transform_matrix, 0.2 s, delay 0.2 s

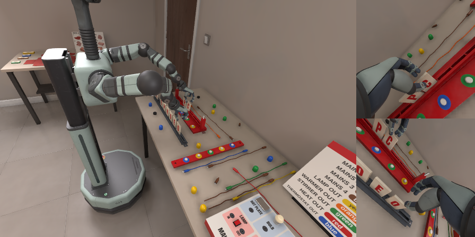R 464 -251 124, 1 0 -100, 100 0 1, 27, tips 13 19 105, 19 59 105, 6 59 105, -8 34 55. L 624 -56 107, 0 -16 -99, -100 6 -1, 26, tips 13 -21 104, 20 -60 105, 5 -59 106, -9 -34 52. Base. Camera 93 -955 714, 36 72 -60, 91 -40 7
right matrix: -0.001 1.000 0.006 0.464 1.000 0.001 0.005 -0.251 0.005 0.006 -1.000 0.124; gripper: 0.027; thumb: 0.013 0.019 0.105; index: 0.019 0.059 0.105; middle: 0.006 0.059 0.105; ring: -0.008 0.034 0.055
left matrix: -0.057 -0.998 -0.001 0.624 -0.985 0.056 -0.164 -0.056 0.164 -0.008 -0.986 0.107; gripper: 0.026; thumb: 0.013 -0.021 0.104; index: 0.020 -0.060 0.105; middle: 0.005 -0.059 0.106; ring: -0.009 -0.034 0.052
base: 0.000 0.000 0.000

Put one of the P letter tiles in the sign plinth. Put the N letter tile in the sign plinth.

right matrix: 0.008 1.000 0.010 0.460 1.000 -0.008 -0.001 -0.254 -0.001 0.010 -1.000 0.105; thumb: 0.013 0.019 0.104; middle: 0.006 0.058 0.106
left matrix: -0.034 -0.999 0.003 0.569 -0.994 0.034 -0.106 -0.032 0.106 -0.007 -0.994 0.137; gripper: 0.027; thumb: 0.013 -0.020 0.104; index: 0.020 -0.059 0.106; middle: 0.005 -0.058 0.106; ring: -0.009 -0.034 0.055
